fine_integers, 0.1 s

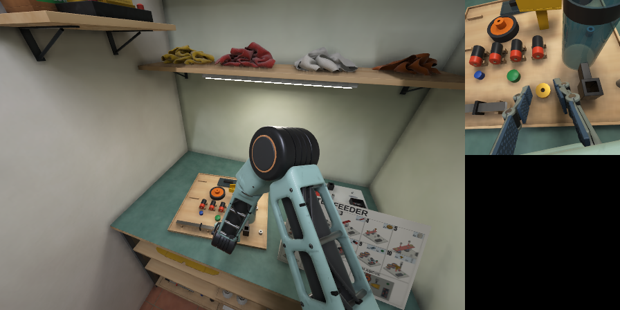R 438 336 43, 62 20 -76, 31 -95 0, 46. Base. Camera 4 165 755, 78 28 -56, 33 -94 0
43773,33569,4314,-28207,-4469,-10362,4567,0,0,0

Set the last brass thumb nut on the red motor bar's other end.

43768,33575,3762,-28190,-4467,-10366,4567,-2,-10,1
